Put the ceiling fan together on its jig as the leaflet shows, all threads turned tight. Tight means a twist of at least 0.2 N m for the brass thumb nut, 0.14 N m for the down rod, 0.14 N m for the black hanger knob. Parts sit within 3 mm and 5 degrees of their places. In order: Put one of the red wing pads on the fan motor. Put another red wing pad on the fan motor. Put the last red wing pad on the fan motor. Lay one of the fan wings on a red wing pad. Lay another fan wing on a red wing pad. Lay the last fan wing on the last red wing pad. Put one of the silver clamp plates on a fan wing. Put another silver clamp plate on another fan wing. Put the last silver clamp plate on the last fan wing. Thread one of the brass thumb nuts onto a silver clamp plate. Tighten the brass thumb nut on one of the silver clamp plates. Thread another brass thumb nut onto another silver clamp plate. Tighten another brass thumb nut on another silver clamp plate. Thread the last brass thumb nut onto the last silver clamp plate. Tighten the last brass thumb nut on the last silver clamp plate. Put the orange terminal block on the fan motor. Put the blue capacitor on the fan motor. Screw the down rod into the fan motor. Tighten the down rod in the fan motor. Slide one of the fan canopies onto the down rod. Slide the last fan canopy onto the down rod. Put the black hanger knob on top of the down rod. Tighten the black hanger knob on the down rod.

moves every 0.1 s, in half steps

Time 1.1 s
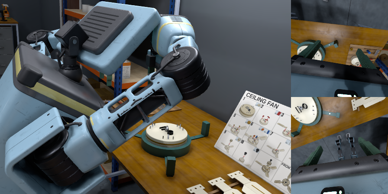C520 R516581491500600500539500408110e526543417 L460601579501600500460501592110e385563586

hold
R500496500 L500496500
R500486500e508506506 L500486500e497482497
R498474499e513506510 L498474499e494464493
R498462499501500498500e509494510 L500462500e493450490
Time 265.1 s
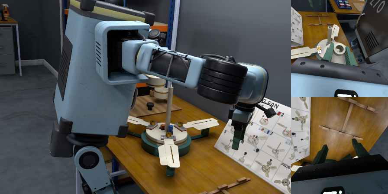C520 R586620478500600500451500413074e547546415 L521583585505552415400499493033e456547677

L532434429500510500500
L534438428497510501500
L536444424497512501500
L538452420500514500500e600470457
L535466421500514500500e595474450
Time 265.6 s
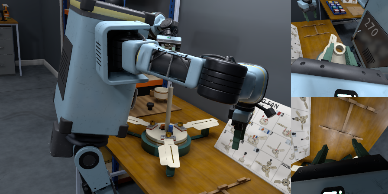C520 R586620478500600500451500413074e547546415 L530567565495552415400498505033e483540670

L527502440498512499500e571498459
L516540463497508501500e544524476
L507552485498504499500e520530489
L501550498e505524498
L497548501500500500500
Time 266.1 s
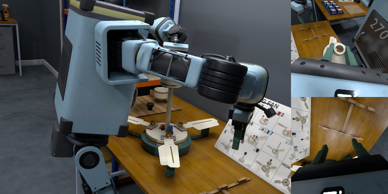C520 R586620478500600500451500413074e547546415 L535575555489552415401499512033e494544663

L500546500
L500546500
L500548500
L500546500
L500540500
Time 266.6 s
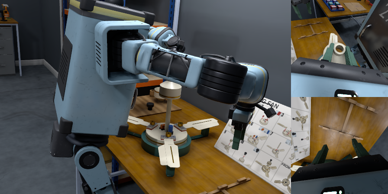C520 R586620478500600500451500413074e547546415 L534588555489552415401498512033e494551663

L500524500
hold
L500500500
hold
L500500500
L501504503
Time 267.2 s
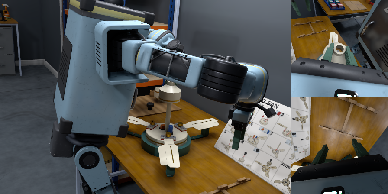C520 R586620478500600500451500413074e547546415 L534591555489552415401498512033e494552663

L503510503498500499500
L503514503
L501514503
L500518500
L500524500
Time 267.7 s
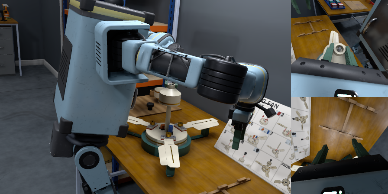C520 R586620478500600500451500413074e547546415 L535596556489551415401499512033e494555663

L500538500
L500552500e502522495
L501558498
L501558498
L500562500
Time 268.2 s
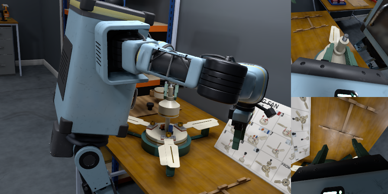C520 R586620478500600500451500413074e547546415 L535610556489551415401499512033e494562661

L500562500
L500560500
L500558500
L500552500
L500542500e500520491
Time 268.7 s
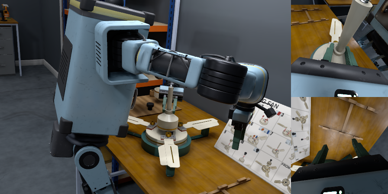C520 R586620478500600500451500413074e547546415 L535626556489552415401499512033e493572658

L500532500e501514494
L500522500e500510496
L500512500e499506497
Le498502499
L500500500
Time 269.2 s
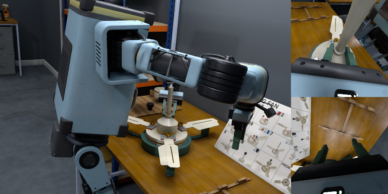C520 R586620478500600500451500413074e547546415 L535630556489552415401499512033e493575657

hold
hold
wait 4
L499500502500500500513
hold
L500500500
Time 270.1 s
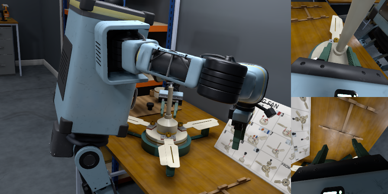C520 R586620478500600500451500413074e547546415 L535630556489552415401499512046e493575657

hold
L501492512
L505480533
L507476558504502500500
L504484579514506498503e480456530
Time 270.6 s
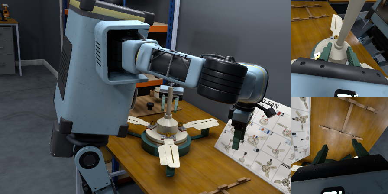C520 R586620478500600500451500413074e547546415 L536626565488554417401499513048e490572660

L502496593527510494508e487444529
L498510602536516492500e489442524
L496518608541520492506e492446518
L498518613542520490500e489450515
L498522613540518489505e486460516
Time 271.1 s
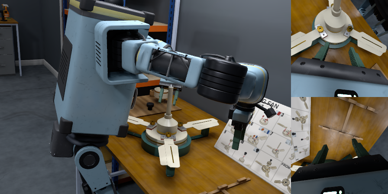C520 R586620477500600500451500413074e547546415 L535629594483580442404499528065e487557667

L500518612538520488500e483466514
L499518611534520487506e481472513
L501512610531520485500
L501516610530520487505
L502514608525518487500
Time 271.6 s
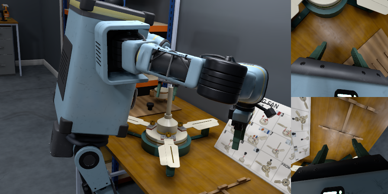C520 R586620478500600500451500413074e547546415 L535633624486595471410500545076e480550671

L502514608523518488506
L502512608521520487500e471488511
L503510606519520487506e471488511
L503512606516518488500e471494511
L501514606516518489505e472500509
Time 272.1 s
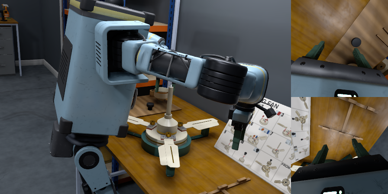C520 R586620477500600500451500413074e547546415 L535636654493599490420500560093e472548674

L501510606513518490500e475502506
L502510604510518491506e479504504
L502512604508520493500e485506504
L502512604505520494505e492508503
L500512603504518495500e500510500
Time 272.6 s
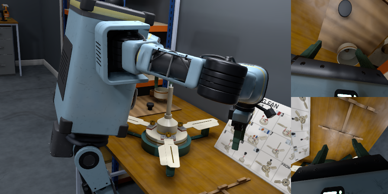C520 R586620478500600500451500413074e547546415 L534639683499600498432500573104e467550675

L502506589503516497503
L499506570503514499500
L498508543
L503502519501504498500
hold
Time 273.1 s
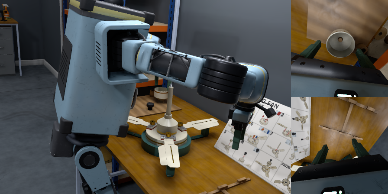C520 R586620478500600500451500413074e547546415 L535640696500600500439500579107e469552675

hold
L498514504502498501500
L499528508502496501500
L499534506500498500500
L499528502
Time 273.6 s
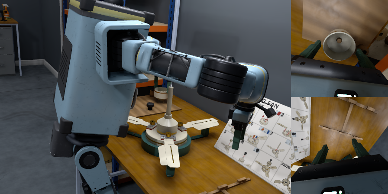C520 R586620478500600500451500413074e547546415 L534646697500600500438500578107e470555674

L500516500
L500504500
hold
L500500500500500500481
L500500500
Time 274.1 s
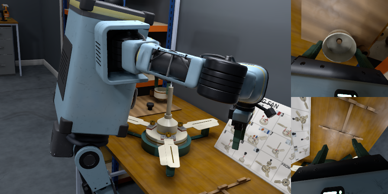C520 R586620478500600500451500413074e547546415 L534647697500600500438500578093e471556674

hold
hold
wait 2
L500472500
L500444496
L499432467e474460510
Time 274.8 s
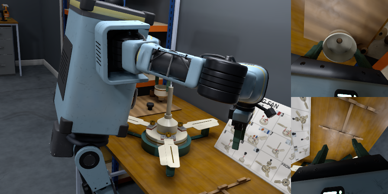C520 R586620478500600500451500413074e547546415 L534641697500600500438500578092e468553675

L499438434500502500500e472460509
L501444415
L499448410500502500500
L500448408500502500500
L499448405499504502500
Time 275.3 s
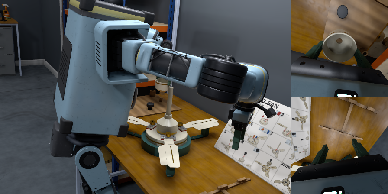C520 R586620478500600500451500413074e547545415 L534626675501600501439500579092e462545676

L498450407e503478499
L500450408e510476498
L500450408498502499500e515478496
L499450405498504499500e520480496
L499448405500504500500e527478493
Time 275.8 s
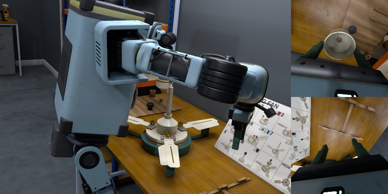C520 R586620478500600500451500413074e547546415 L534612649501600500441500581093e464539676

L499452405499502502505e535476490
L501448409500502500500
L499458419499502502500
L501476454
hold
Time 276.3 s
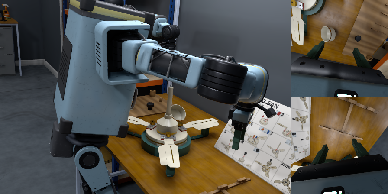C520 R586620477500600500451500413074e547546415 L534601627500600501442499582088e474533673

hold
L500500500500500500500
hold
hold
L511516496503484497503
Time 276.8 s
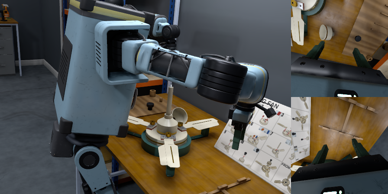C520 R586620477500600500451500413074e547546415 L534600627500600501442499582088e474533672

L522536490508464497506
L532552483512448499500
L538562480514438498504
L540568479518434499500e579518461
L538566480517434501504e580522453
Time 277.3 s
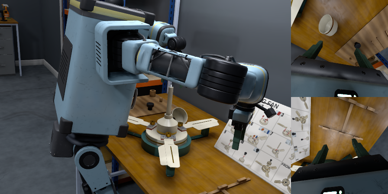C520 R586620478500600500451500413074e547546415 L543615623498599512411493545098e490537666

L536568479516432503500e576532448
L536568479518432504503e571540444
L534568478516434507500e568546441
L529566478514438508500e558548443
L521556483510450507500e541542453
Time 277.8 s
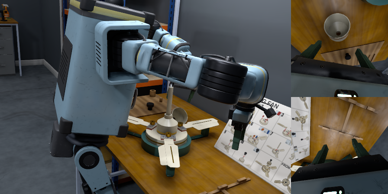C520 R586620477500600500451500413074e547546415 L552633618481596522403485483105e509549650

L514544489506464505500
L507524494504480502500
L501510498
hold
hold
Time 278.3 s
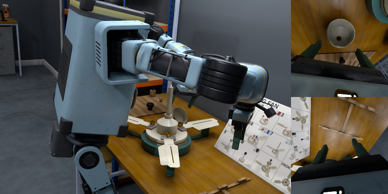C520 R586620478500600500451500413074e547546415 L554639616476595521408484465105e512553645

L500516500
L500532500500502500500
L496536498
L496532498
L495530498
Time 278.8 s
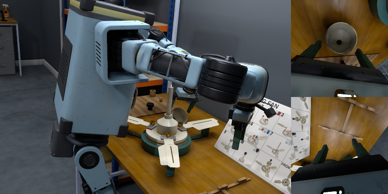C520 R586620478500600500451500413074e547546415 L554647616476595521407484466105e513558644

L495532498
L496530498
L495530498
L495530498
L496528498
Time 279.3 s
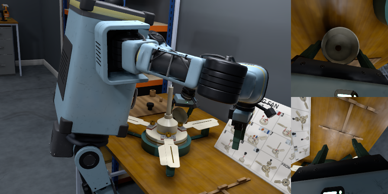C520 R586620478500600500451500413074e547546415 L552655616476595521407484466105e513563642

L498518499e502506495
Le503498497
hold
hold
L500500500500500500483
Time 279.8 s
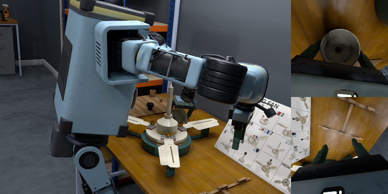C520 R586620478500600500451500413074e547546415 L552657615476595521407484466104e513564642

hold
hold
hold
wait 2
L500474500498500499500
L500444500496502498500
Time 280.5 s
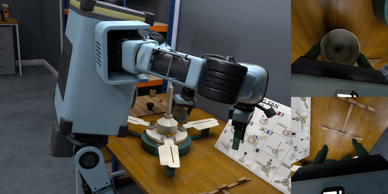C520 R586620478500600500451500413074e547546415 L552653615476595521407484467092e513563643

L502418496493508497500
L499408488489514495500e483440534
L496402479484518493500e478438534
L494404469481520494500e476446533
L489408460479522493500e477456527
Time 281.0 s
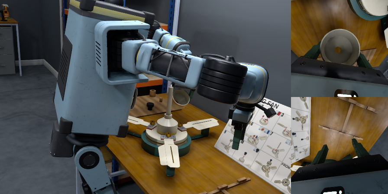C520 R586620478500600500451500413074e547546415 L551628610485598510402486484092e507548652

L486412452478524495500e479462521
L487412446476524494500e482464516
L482420442476524496500
L483420435475526498500
L481424435475526498500
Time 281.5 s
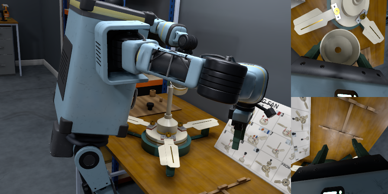C520 R586620478500600500451500413074e547546415 L547605593490599491401491510092e503539656

L480436441477522498500
L482446446480520500500
L482448446479520502500
L480444441479522504500
L477438435476524505500e513488486
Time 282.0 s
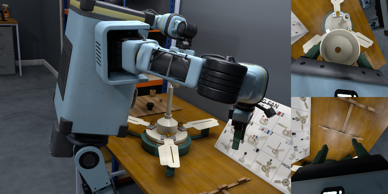C520 R586620478500600500451500413074e547546415 L542589577485595473405494532092e504537655

L474434427472528505500e517490481
L472434422471530507500
L471442423469530510500
L476468437474528510500
L483498455479522508500
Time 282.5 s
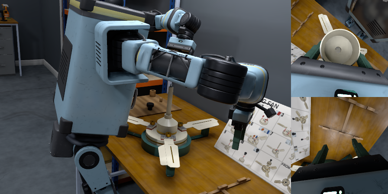C520 R586620477500600500451500413074e547546415 L535576558469584456418500557092e510538648

L491516476487512505500
L496522494495504502500
L500524500
L500524500
L500516500
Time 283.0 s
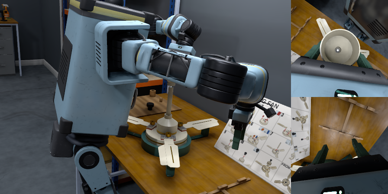C520 R586620478500600500451500413074e547546415 L534582556466582454420501560092e512543647

hold
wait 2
L499506502502500501500
L499514502
L500520500
L500524500
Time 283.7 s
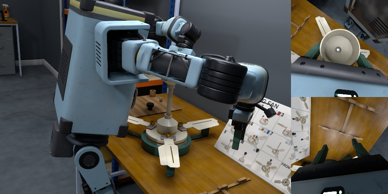C520 R586620478500600500451500413074e547546415 L534585556466582454420500560092e512545647

L500540500
L500556500
L501564498499500502500
L501566498e499530497
L500566500e499528497
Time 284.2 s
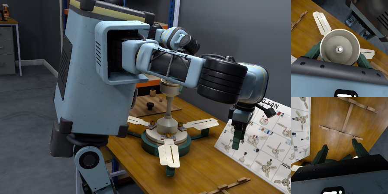C520 R586620478500600500451500413074e547546415 L534600556465582454420499560092e512553646

L500564500e497530497
L500560500e497530497
L500548500
L498538499
L500526500
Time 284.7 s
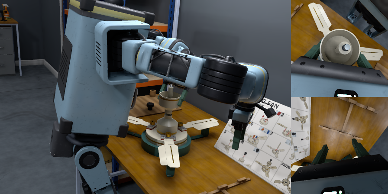C520 R586620478500600500451500413074e547546415 L534615556466582455420500560092e511560645

L500512500
hold
hold
L500500500500500500513
hold
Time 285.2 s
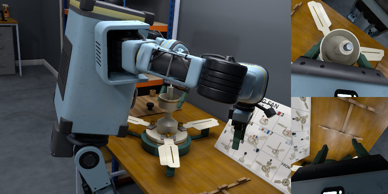C520 R586620478500600500451500413074e547546415 L534616556466582455420499560100e511561645

hold
hold
L506488507
L513466519
L522446529501500498500
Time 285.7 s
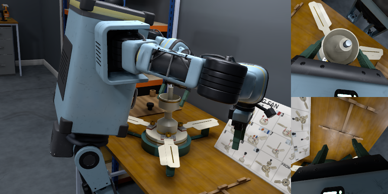C520 R586620477500600500451500413074e547546415 L535613558466582455420500560105e511559646

L523438532503500497500
L524452550512496492493
L528484580520494485500
L528512598523494484494e468468538
L529530603522494486500
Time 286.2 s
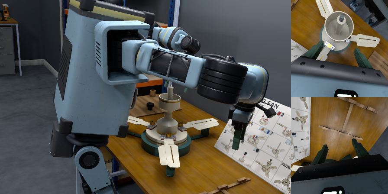C520 R586620477500600500451500413074e547546415 L542605576475590464418500557094e505549653

L527536591519494487500
L523534576516494489500
L517532569514496493494
L514534572512496492500
L509540578513494490496
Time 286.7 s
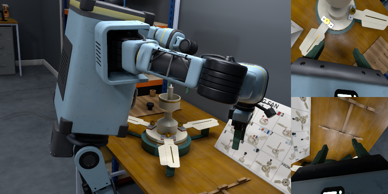C520 R586620477500600500451500413074e547546415 L548614598485596477415500553088e498550660

L500546588516494489500e461502529
L492550593515494491495e456502531
L483550593515494491500e449506530
L473552591514492493495e442510531
L466548590512492492500e439510530
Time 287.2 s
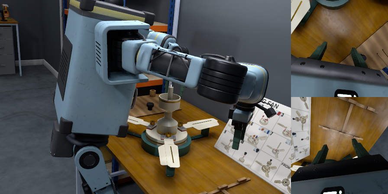C520 R586619478500600500451500413074e547546415 L544627623494599490412500547074e485551668

L460550585511494494496e438512527
L454548583511494496500e437510524
L449550580508494497495e436510522
L444550576506494496500e435510519
L442546575506492496496e434508516
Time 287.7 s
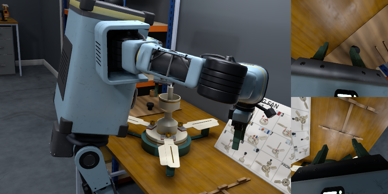C520 R586620478500600500451500413074e547546415 L531641646499600498409500542065e467554675

L440546572503492497500e435506513
L443542564503494499497
L454534549502496501500
L471522531
L487508514500498500500
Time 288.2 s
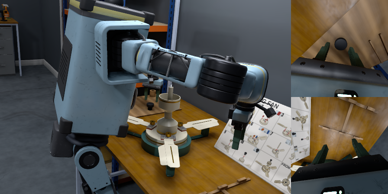C520 R586620478500600500451500413074e547546415 L517651661500600500407500538058e454556677

hold
hold
hold
L500518496
L500536496
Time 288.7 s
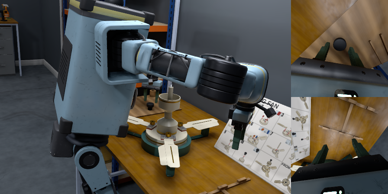C520 R586620478500600500451500413074e547546415 L517653661500600500407500537058e454556677

L500540496
L501532498
L498518499
hold
hold
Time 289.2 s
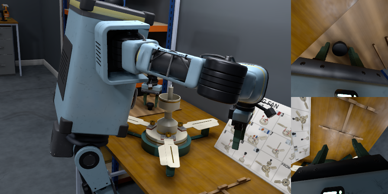C520 R586620478500600500451500413074e547546415 L517659660500600500407500537058e456559676

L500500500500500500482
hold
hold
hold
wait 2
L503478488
